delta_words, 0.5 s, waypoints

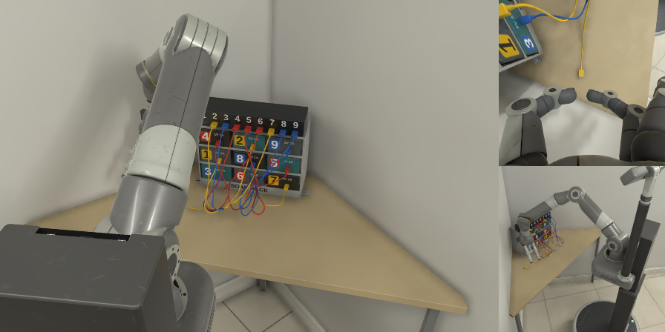R -257 800 1137, -3 100 0, -52 -1 -85, 15, tips 0 -21 158, 30 125 157, 0 18 160, -30 125 156. Base. Camera 955, 0 59 81, 100 1 0

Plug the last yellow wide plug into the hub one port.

R left 1 down 152 near 2 tipaway 1 ccw 1 tipleft 1 close 1t500500500i500501499m500500500r500500500 B500500500
